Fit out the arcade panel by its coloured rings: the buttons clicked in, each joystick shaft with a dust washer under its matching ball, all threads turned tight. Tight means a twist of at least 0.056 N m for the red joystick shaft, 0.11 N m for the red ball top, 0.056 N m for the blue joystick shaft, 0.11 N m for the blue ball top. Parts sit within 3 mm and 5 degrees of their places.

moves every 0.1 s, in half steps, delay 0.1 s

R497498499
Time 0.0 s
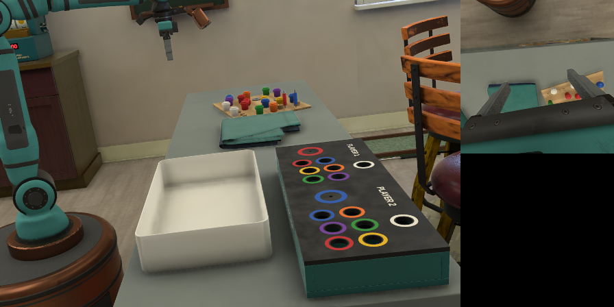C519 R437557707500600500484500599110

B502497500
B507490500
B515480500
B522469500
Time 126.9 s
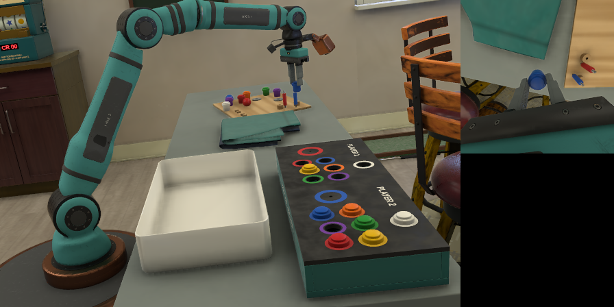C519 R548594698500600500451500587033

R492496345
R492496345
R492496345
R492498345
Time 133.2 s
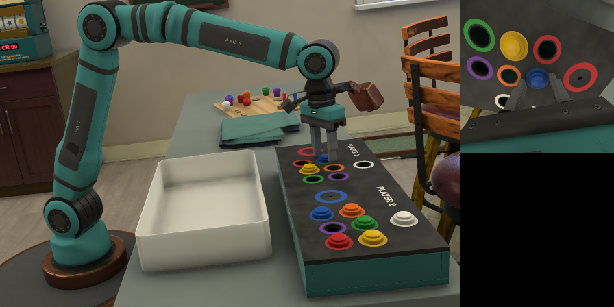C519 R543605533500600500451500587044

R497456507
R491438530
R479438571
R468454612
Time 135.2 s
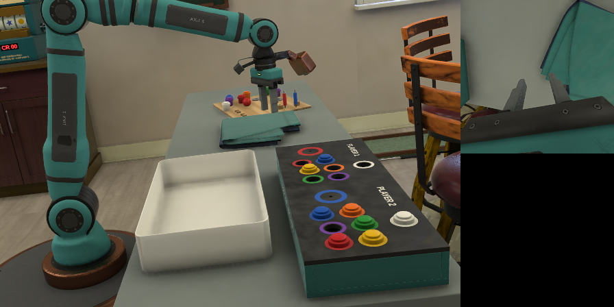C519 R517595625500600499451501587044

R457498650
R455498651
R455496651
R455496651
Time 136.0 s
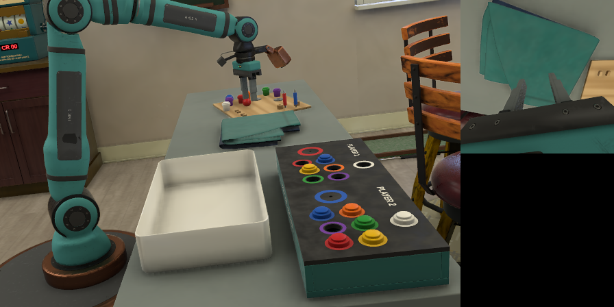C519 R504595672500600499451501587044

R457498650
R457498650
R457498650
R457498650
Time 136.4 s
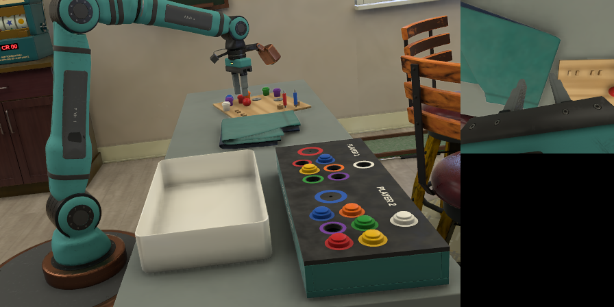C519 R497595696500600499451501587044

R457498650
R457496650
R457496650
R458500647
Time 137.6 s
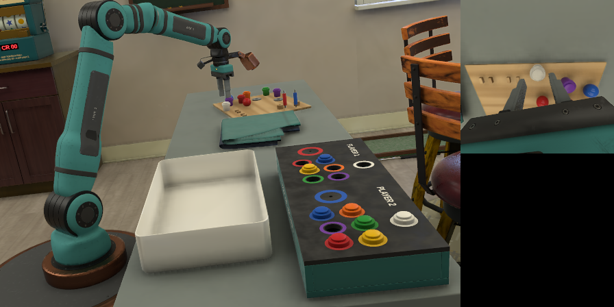C519 R480609753500600499451501587044

hold
hold
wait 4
R499496496
R501496494
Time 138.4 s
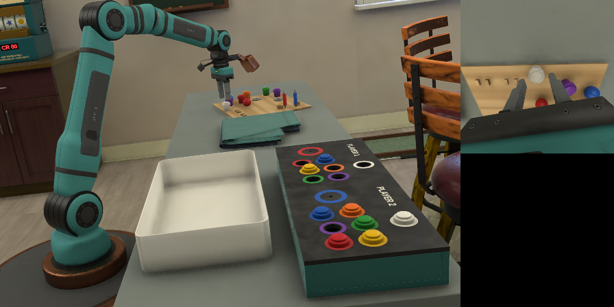C519 R480610754500600500451500587044

hold
hold
hold
R498512497
R496524498
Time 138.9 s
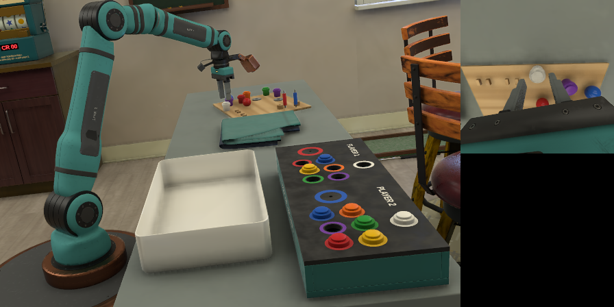C519 R481610753500600500451500587044

R496534498
R497530499
R499520498
hold
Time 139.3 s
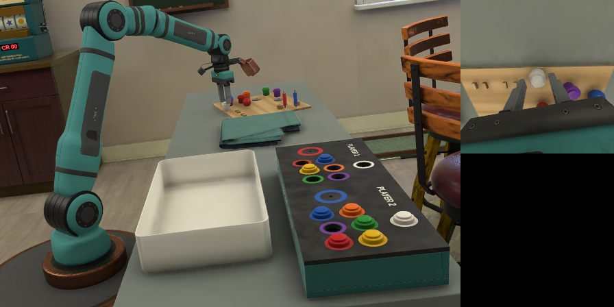C519 R480615753500600499451500587044

hold
hold
R499498498500500500460
R499498498500500500460
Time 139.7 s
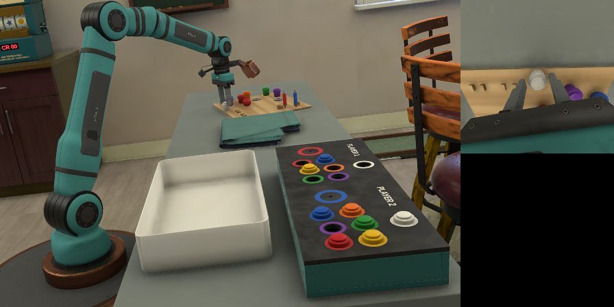C519 R480616753500600500451500587044

R499498498500500500466
hold
R499482498
R499456496
R505426482
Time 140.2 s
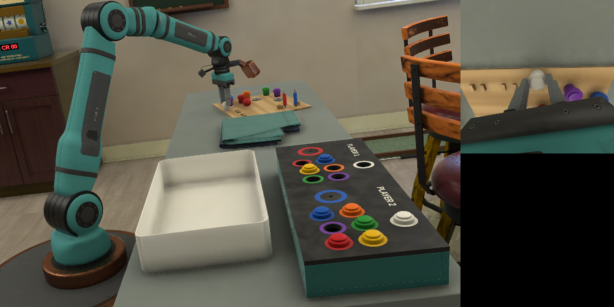C519 R480616753500600499451500587033

R513400458
R524398427
R533412397
R539438377
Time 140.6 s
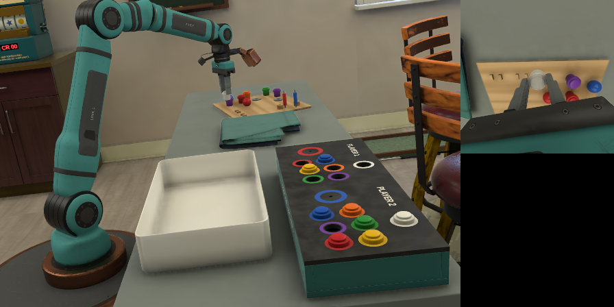C519 R482604749500600500451500587033

R544462363
R546480358
R546490355
R548494354
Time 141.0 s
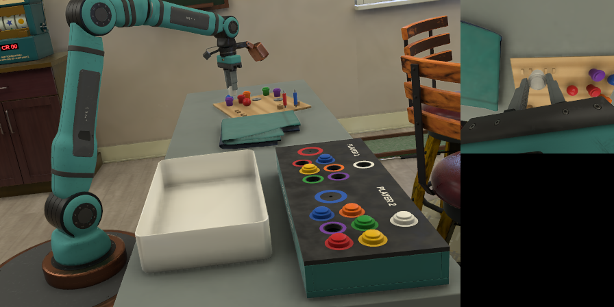C519 R490596726499600500451500587033

R548496354
R548498354
R548498354
R548498354
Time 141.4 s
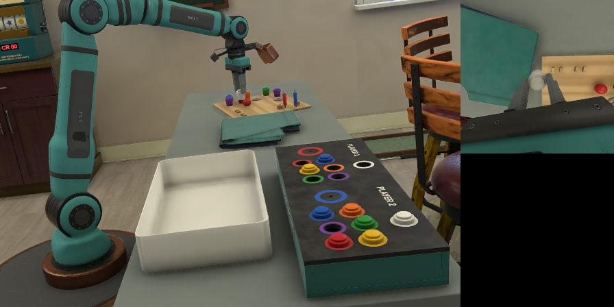C519 R498596704499600500451500587033

R548496354
R545496353
R548496354
R547496352
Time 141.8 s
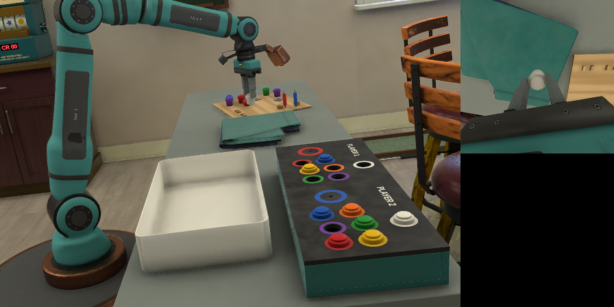C519 R506596682499600500451500587033

R548498354
R548498354
R548498354
R548496354
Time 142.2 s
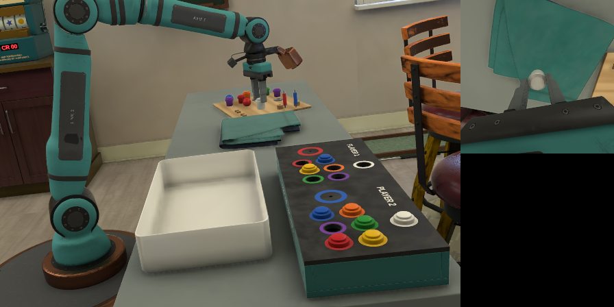C519 R513596662499600500451500587033

R548496354
R546498355
R546498355
R546498355
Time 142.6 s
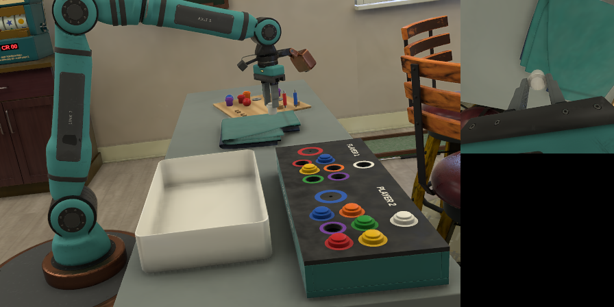C519 R522596637499600500451500587033

R548498354
R549498356
R549498356
R549498356
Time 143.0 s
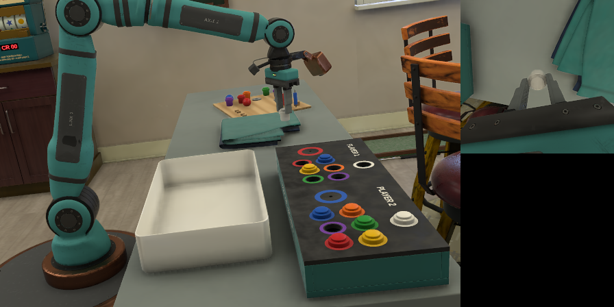C519 R528596617499600500451500587033

R546498355
R546496355
R547498357
R547496357
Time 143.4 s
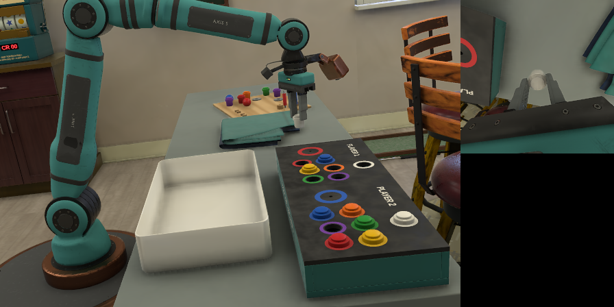C519 R537596592500600500451500587033

R547498357
R547498357
R547498357
R547496357
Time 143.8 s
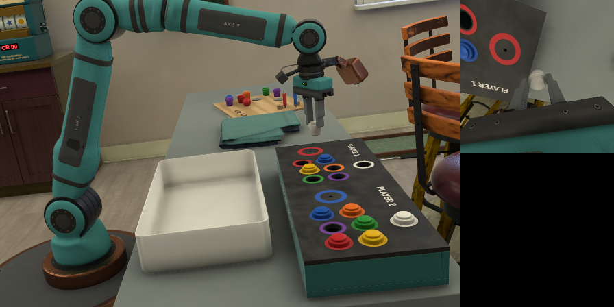C519 R545596569499600500451500587033

R547496357
R547496357
R547498357
R547500357
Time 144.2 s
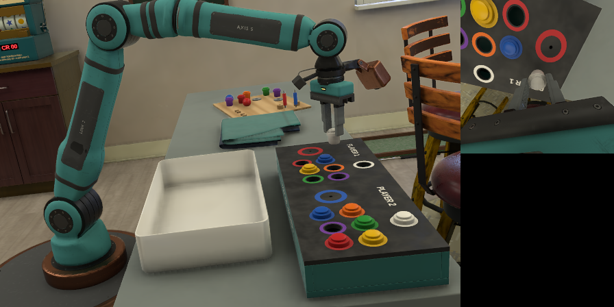C519 R552596550500600500451500587033

R546500358
R541504373
R533512400
R521516434
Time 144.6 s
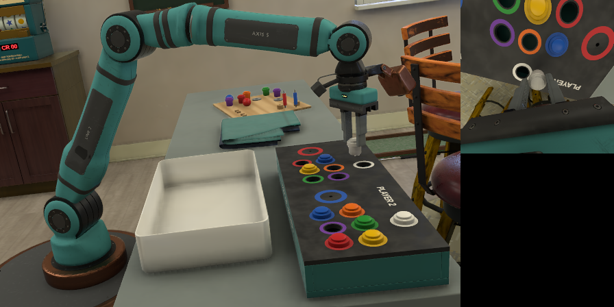C519 R561597525499600500451499587033

hold
R503504486
hold
hold
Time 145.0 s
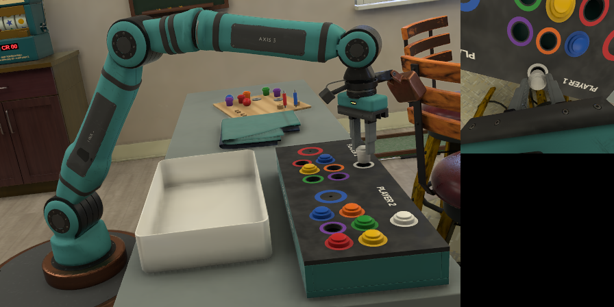C519 R563599519500600500451500587033

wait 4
R496496505
hold
hold
R498496504
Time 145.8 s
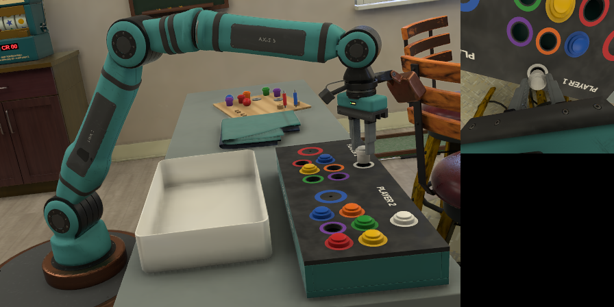C519 R563599519500600500451500587033

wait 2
R498500501
R498506501
R498512501
R498518501
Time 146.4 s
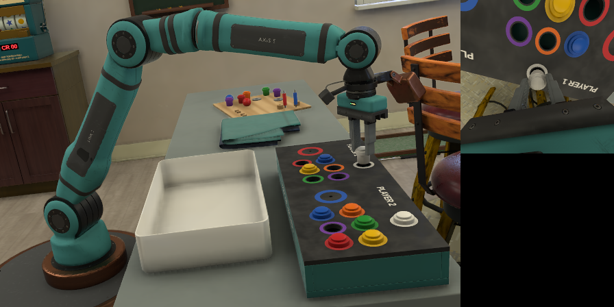C519 R563599519500600500451500587033

R498528501
R497538502
R497544502
R497544502
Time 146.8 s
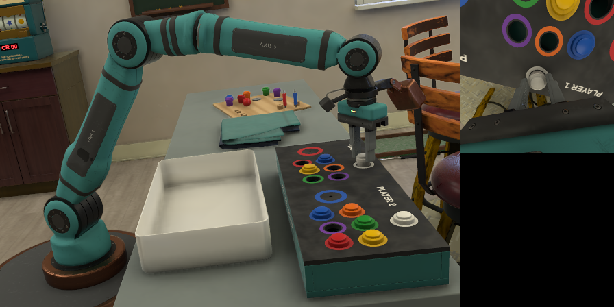C519 R563604519500600500451500587033

R498538501
R498540501
R498542501
R498538501
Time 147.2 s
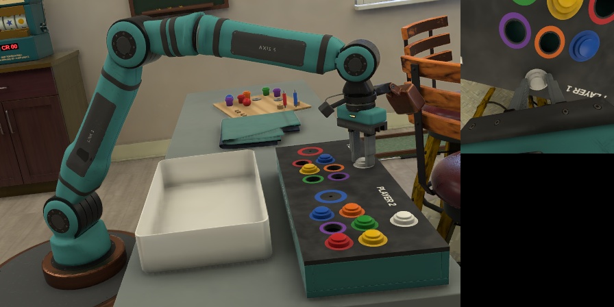C519 R563606519501600499451501587033

R499518503
R499496503
R499490503
R499488503
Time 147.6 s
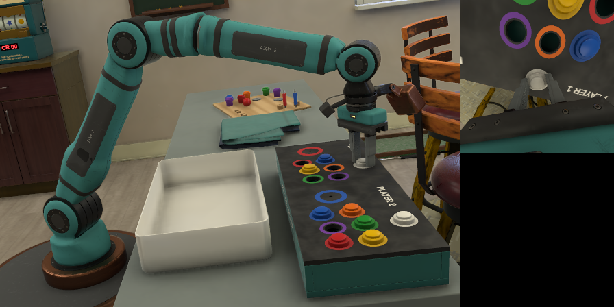C519 R563606519500600499451501587033

hold
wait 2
R498488504502500499511
hold
hold
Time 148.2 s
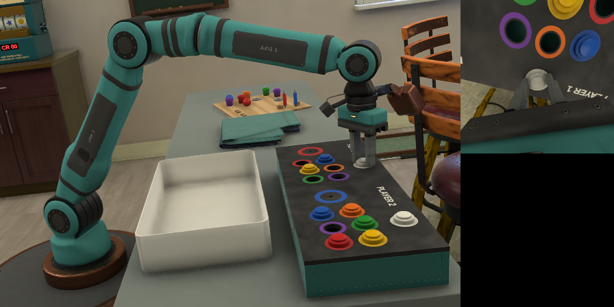C519 R563606519500600499451501587040

hold
R498482501
R498456504
R490438528
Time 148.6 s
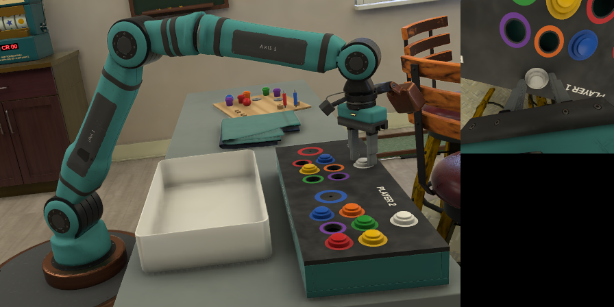C519 R563605520500600500451500587044

R477438570
R465454611
R457470638
R453484648
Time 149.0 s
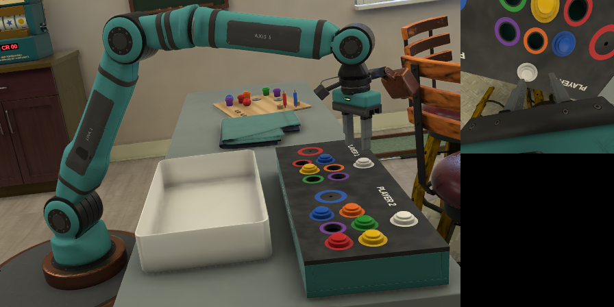C519 R561597527500600500451500587044

R453494650
R453496650
R453496650
R453496650
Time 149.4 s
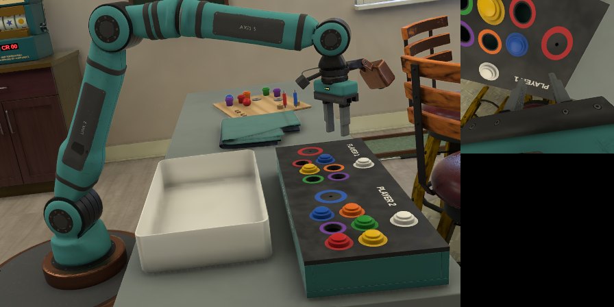C519 R554595550500600499451501587044

R451496652
R451498652
R451498652
R453498650
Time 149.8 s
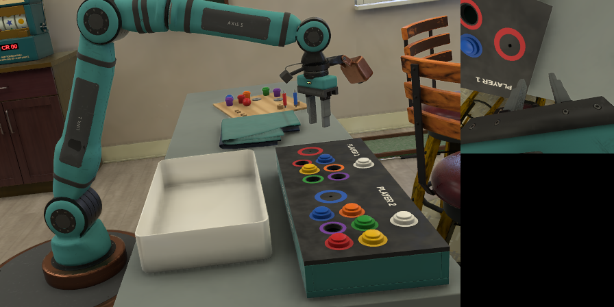C519 R547595570500600499451501587044

R453496650
R453496650
R451496652
R454498652
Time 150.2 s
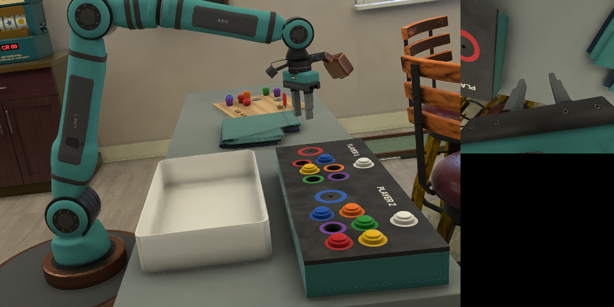C519 R539595597500600499451501587044

R451498652
R453496650
R453498650
R453496650
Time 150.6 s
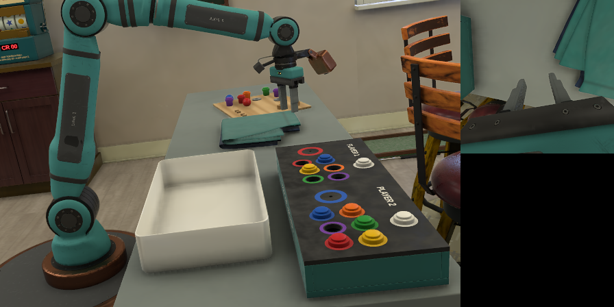C519 R531595620500600499451501587044

R453498650
R453498650
R453498650
R454498649
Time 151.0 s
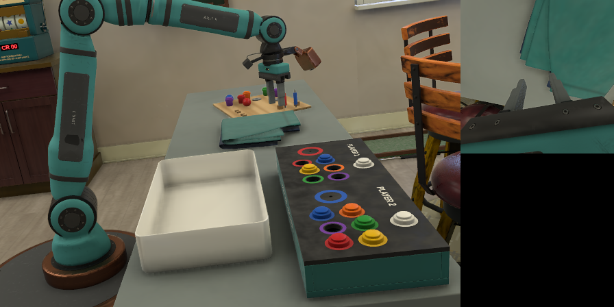C519 R524595644500600499451501587044

R454498649
R453498648
R452498649
R452498649
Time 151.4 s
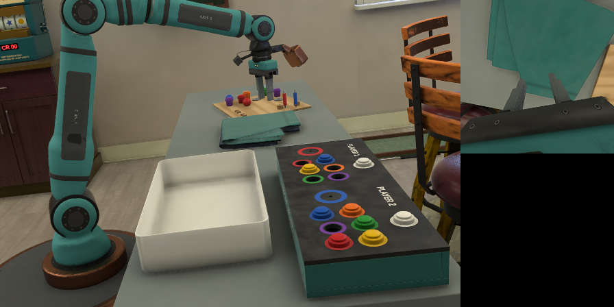C519 R517595667500600499451501587044

R453498650
R454496649
R454496649
R453498648
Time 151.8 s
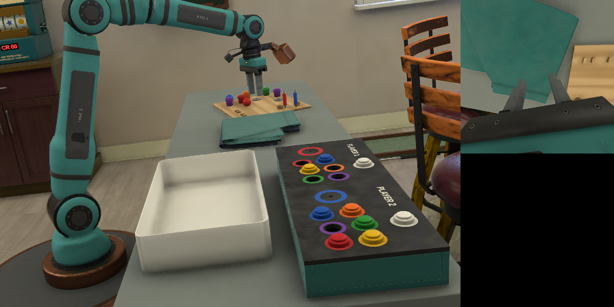C519 R510595690500600499451501587044

R453498648
R453498648
R453496648
R452498649
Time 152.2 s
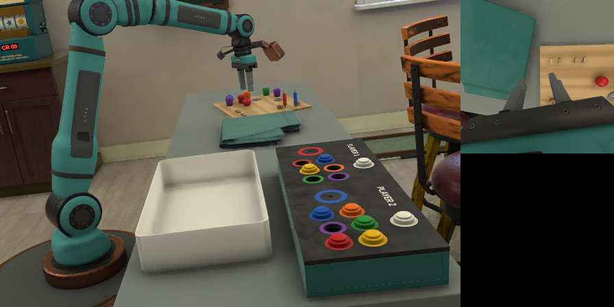C519 R503595711500600499451501587044

R452496649503500501500
R452498649
R453496648
R453500648
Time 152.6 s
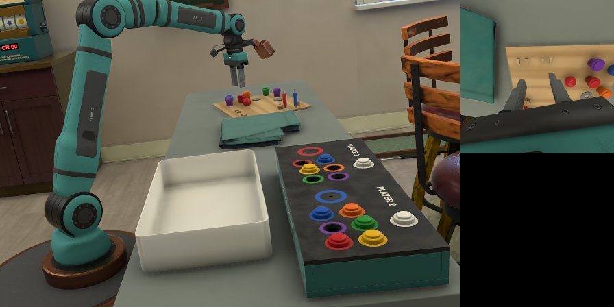C519 R495595737500600499451501587044

R453506648
R455526639
R459552627
R466570601
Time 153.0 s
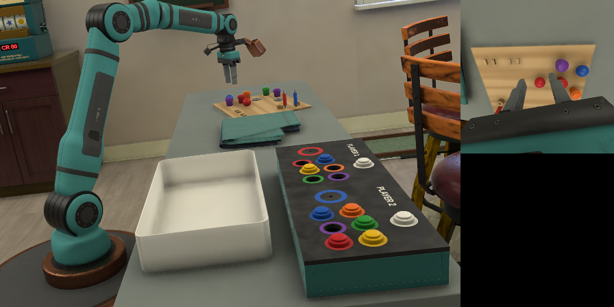C519 R488596760500600499451500587044

R476578566
R487564535
hold
hold
